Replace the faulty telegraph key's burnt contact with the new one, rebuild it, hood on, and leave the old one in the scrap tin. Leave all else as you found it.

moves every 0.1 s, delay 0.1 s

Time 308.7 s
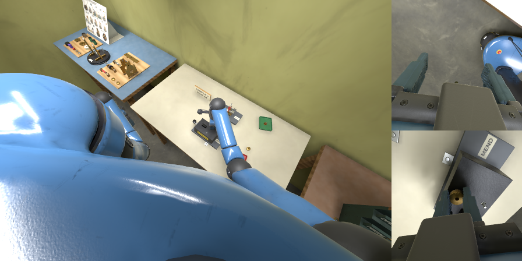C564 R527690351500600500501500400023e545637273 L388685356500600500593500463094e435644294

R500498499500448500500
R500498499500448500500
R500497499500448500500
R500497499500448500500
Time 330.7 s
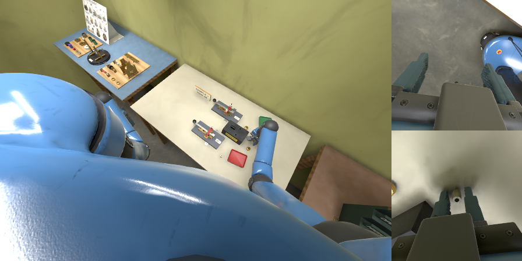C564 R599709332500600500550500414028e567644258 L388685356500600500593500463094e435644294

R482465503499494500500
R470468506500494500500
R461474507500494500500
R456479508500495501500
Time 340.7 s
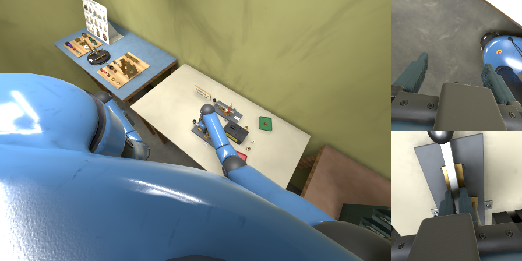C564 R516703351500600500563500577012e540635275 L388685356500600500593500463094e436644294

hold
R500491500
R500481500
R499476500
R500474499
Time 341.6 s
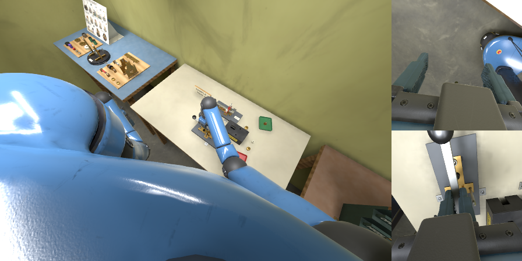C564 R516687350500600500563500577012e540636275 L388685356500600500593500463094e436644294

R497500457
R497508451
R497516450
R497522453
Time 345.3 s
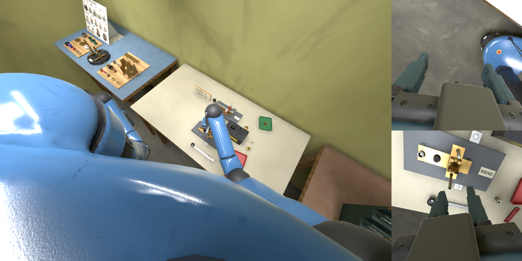C564 R521685339500600500597500475035e544642264 L388685356500600500593500463094e436644294

R503501513500519500500
R503504509500519500500
R502507506501517500500
R501510504501515500500
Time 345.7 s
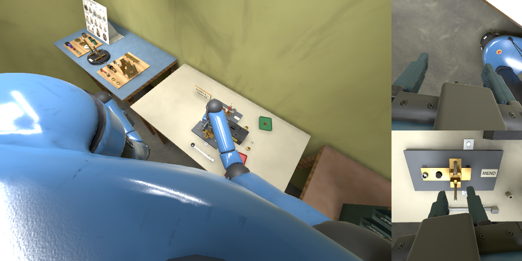C564 R523686345500600499586500448035e544640269 L388685356500600500593500463094e436644294

R501516501500509500500
R500521500500503500500
R500524499
R500523500
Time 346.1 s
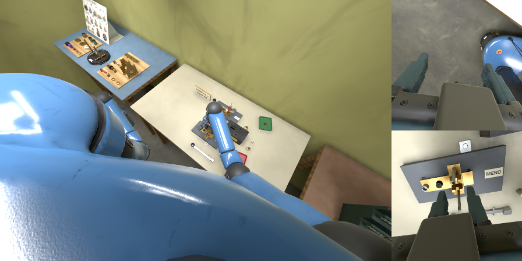C564 R523693346500600500577500436035e544640269 L388685356500600500593500463094e436644294

R500521500
R500518500
R500513500
R500508500
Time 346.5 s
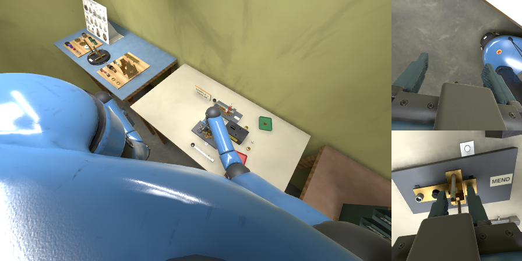C564 R523702346500600500577500436035e544640269 L388685356500600500593500463094e436644294

hold
hold
R500500500500500500465
R500500499
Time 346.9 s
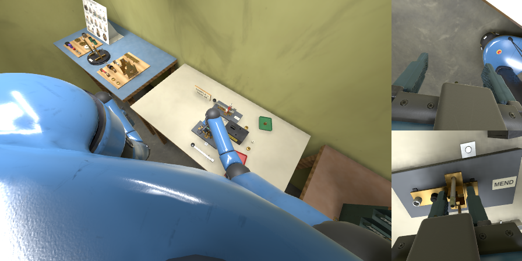C564 R523705346500600500577500436035e544640269 L388685356500600500593500463094e436644294

hold
hold
hold
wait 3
R500494500
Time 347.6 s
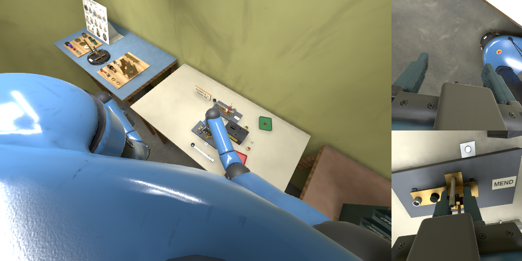C564 R523705346500600500577500436024e544640269 L388685356500600500593500463094e436644294

R500488500
R499484500
R499484500
R500489500
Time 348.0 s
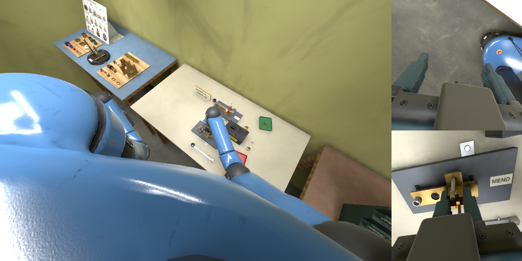C564 R523701346500600500577500436024e544640268 L388685356500600500593500463094e436644294

hold
hold
hold
R500491500
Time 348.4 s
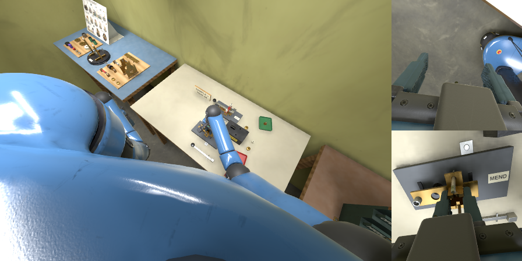C564 R523698346500600500577500436024e544640269 L388685356500600500593500463094e436644294

R500482500
R499478499
R499476499
R500476500
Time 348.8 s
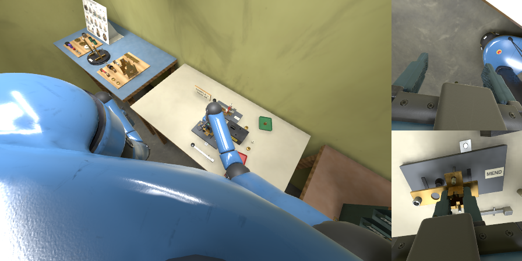C564 R523691346500600500577500436024e544640269 L388685356500600500593500463094e436644294

R498477500
R486480498
R471486496
R460498494
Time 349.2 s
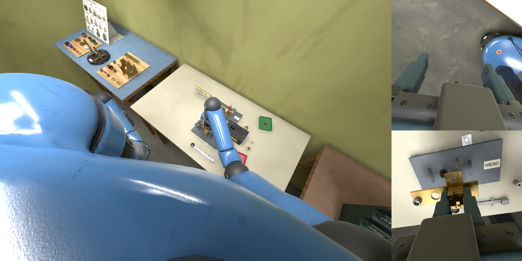C564 R518682345500600500577500436024e542639270 L387685356500600500593500463094e435644294

R454509493
R454518493
R457524494
R463531494
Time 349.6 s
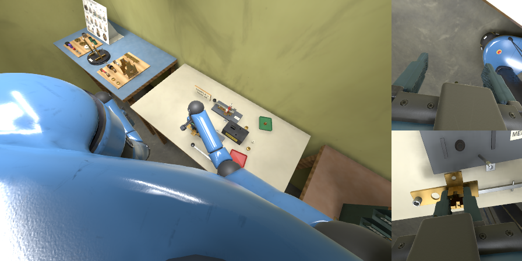C564 R499687342500600499577499436024e535637271 L388685356500600500593500463094e436644294

R469535495
R479537497
R488534498
R496522499
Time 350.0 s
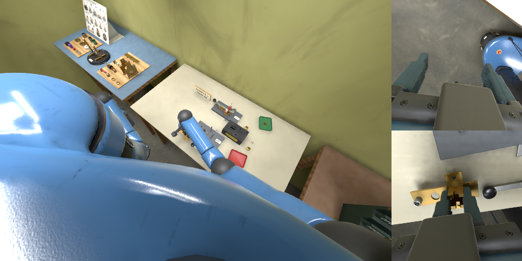C564 R487701341500600499577499436024e528634273 L388685356500600500593500463094e436644294

R499510500
R500506500
R501506500500500500514
R501503500
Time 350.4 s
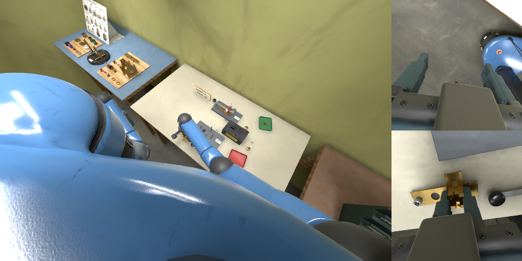C564 R486709340500600500577500436024e527632274 L388685356500600500593500463094e436644294

hold
hold
hold
hold
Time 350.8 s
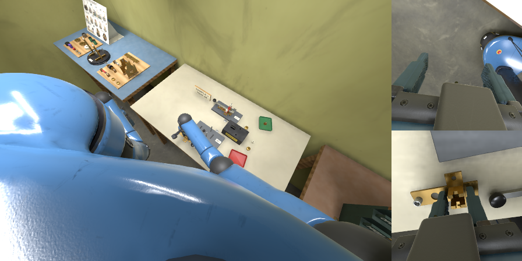C564 R486709341500600500577500436038e527632274 L388685356500600500593500463094e436644294

hold
hold
R500486500
R501473501500499500486
R509473504500494500500
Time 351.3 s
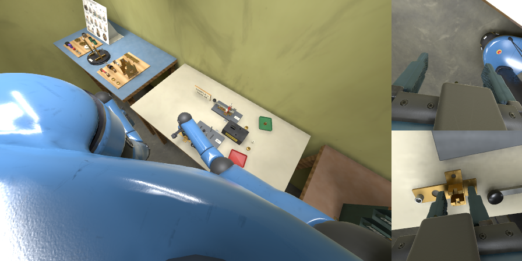C564 R486705341500600500577500436038e527633274 L388685356500600500593500463094e436644294

R520479507500488500500
R532484512500486500500
R540488516500487500500
R543491518500487500500
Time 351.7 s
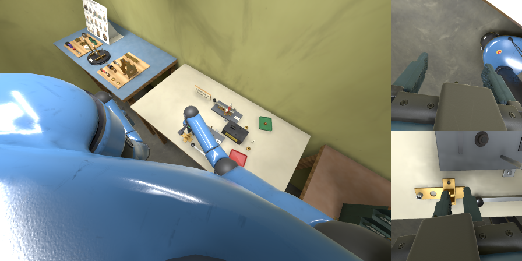C564 R497696345500600500587500451024e532635273 L388685356500600500593500463094e436644294

R542494517500487499500
R534498513500486499500
R524504509500487500500
R512514505500492500500
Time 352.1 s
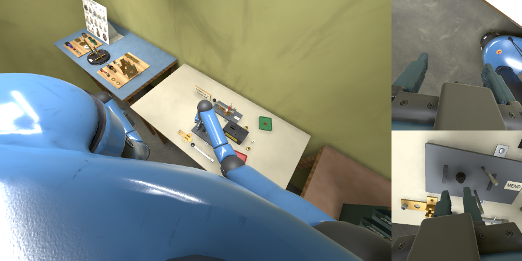C564 R513695351500600500595500470024e538635275 L388685356500600500593500463094e435644294

R503522501
R500523500
R499520500
R500514500
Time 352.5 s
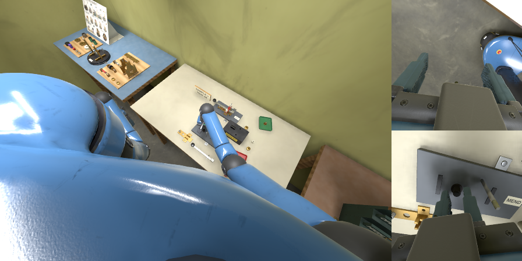C564 R515704352500600500597500474024e540634277 L388685356500600500593500463094e436644294

R500508500
R500503500
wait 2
R500500499500500500476
hold
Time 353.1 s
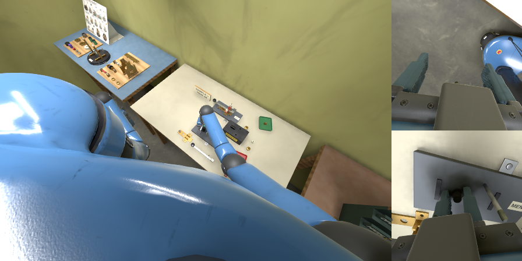C564 R515707352500600500597500474024e539634277 L388685356500600500593500463094e436644294

hold
hold
hold
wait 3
R500486500
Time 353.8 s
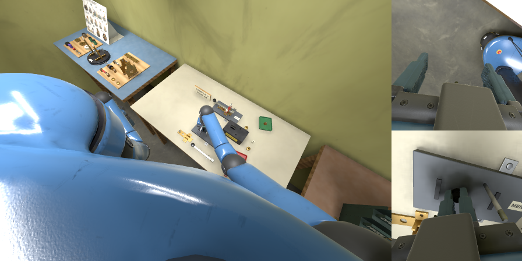C564 R515707352500600500597500474013e539634277 L388685356500600500593500463094e436644294

R500472500
R500466500
R502464498
R512467489
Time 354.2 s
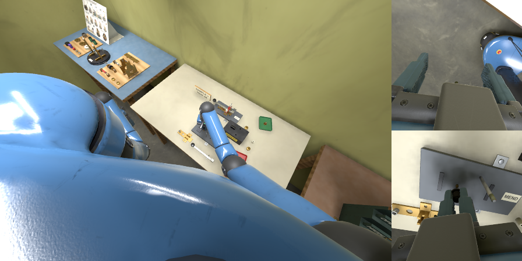C564 R515697352500600500597500474013e540635276 L388685356500600500593500463094e436644294

R524475478
R533488469
R539499464
R541506462
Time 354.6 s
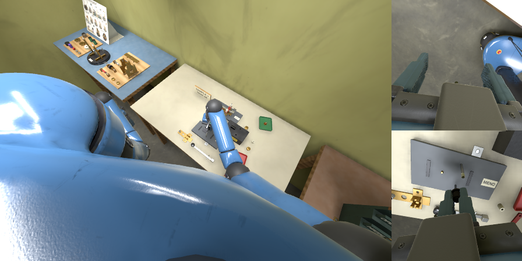C564 R524686344499600500597501474013e545641267 L388685356500600500593500463094e436644294

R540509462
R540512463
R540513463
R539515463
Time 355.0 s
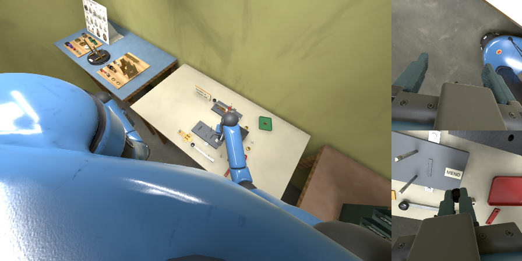C564 R542690327499600500597501474013e552647250 L388685356500600500593500463094e435644294

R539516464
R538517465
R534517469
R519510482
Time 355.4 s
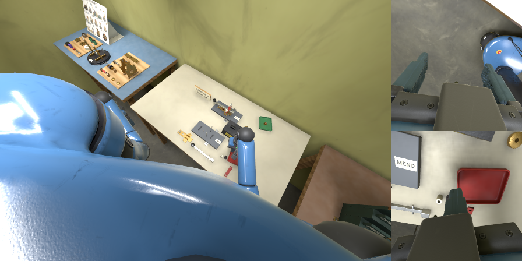C564 R559697311499600500597501474000e555650232 L388685356500600500593500463094e435644294

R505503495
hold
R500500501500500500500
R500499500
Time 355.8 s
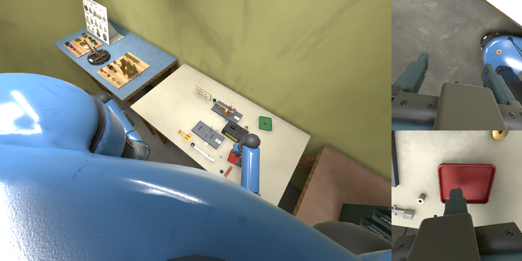C564 R564699307500600500597500474000e555650228 L388685356500600500593500463094e435644294

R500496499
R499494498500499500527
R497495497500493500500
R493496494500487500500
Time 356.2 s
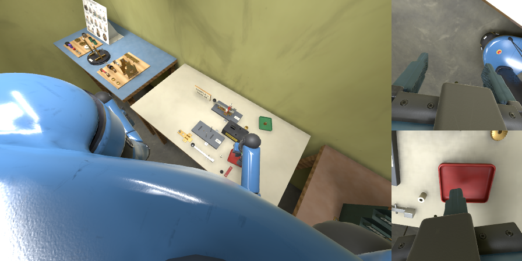C564 R564698306499600500597501475000e555650227 L388685356500600500593500463094e435644294

R487498487500483500500
R480501480500482500500
R475504475500481500500
R473506473500481500500
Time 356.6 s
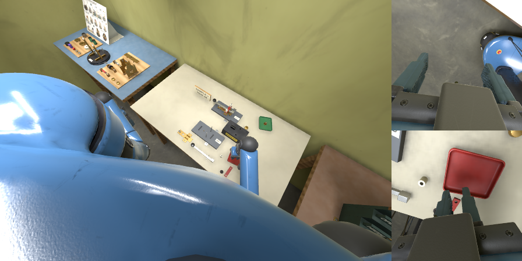C564 R559697300500600500600500499027e555650221 L388685356500600500593500463094e436644294

R473507472500481500500
R474509474500482500500
R477510478500482500500
R482509483500482500500
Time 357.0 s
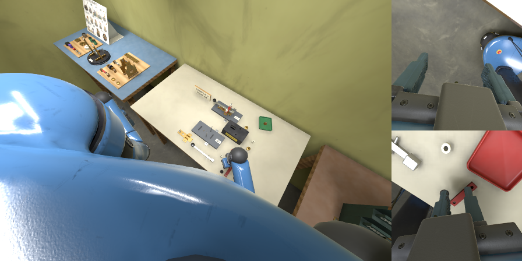C564 R547701289500600500596500528027e558648210 L388685356500600500593500463094e436644294

R489507490500485501500
R495505495500490501500
R499502498500495500500
hold
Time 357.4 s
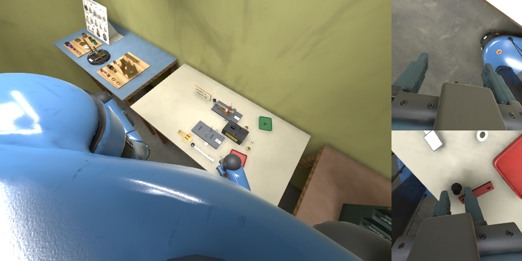C564 R541704283500600500587500549027e561647206 L388685356500600500593500463094e436644294

hold
R500497500
R500496500500499500500
R500502499500493501500
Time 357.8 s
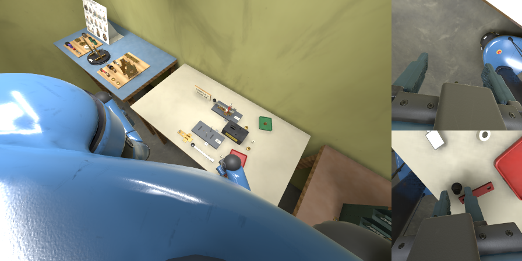C564 R541704283500600500587499550027e561647206 L388685356500600500593500463094e436644294

R501510498499488501500
R501515498499491500500
R500516500
R500512500
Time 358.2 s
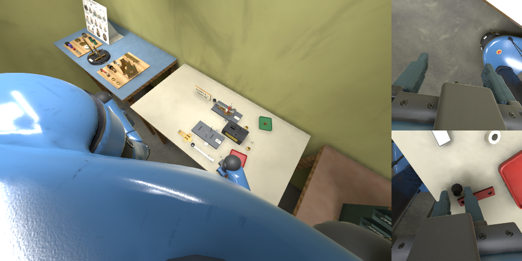C564 R541707283500600499580501560027e561647206 L388685356500600500593500463094e436644294

R500507500
R500504500
hold
hold
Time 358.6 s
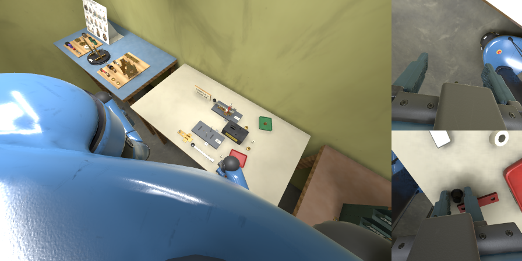C564 R541711283500600499580500560027e561647206 L388685356500600500593500463094e436644294

R500499500500500500473
hold
hold
hold
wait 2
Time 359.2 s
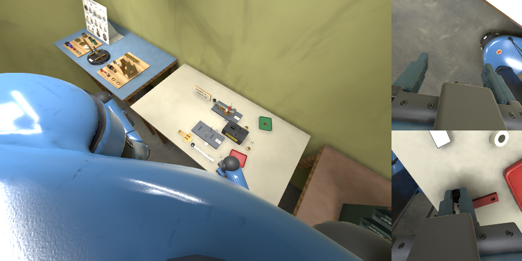C564 R541711283500600499580500560013e561647206 L388685356500600500593500463094e436644294

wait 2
R500496499
R502492501
R510484508
R521479516
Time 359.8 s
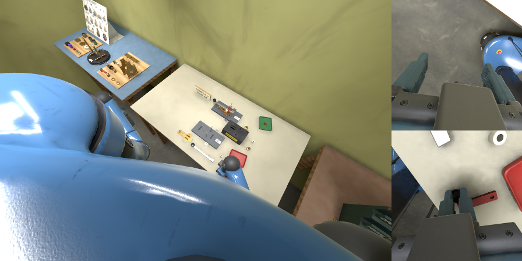C564 R542709283500600499580500560013e561647206 L388685356500600500593500463094e436644294

R531481523
R538487528
R540493530
R538498528
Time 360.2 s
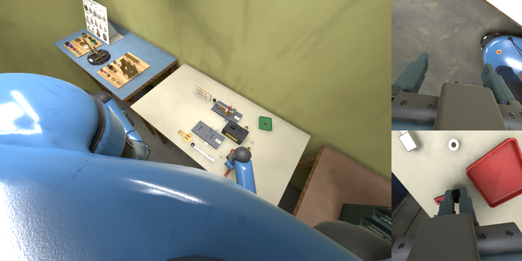C564 R554702293499600499580501560013e555649213 L388685356500600500593500463094e436644294

R530502522
R520504515
R510503507
hold
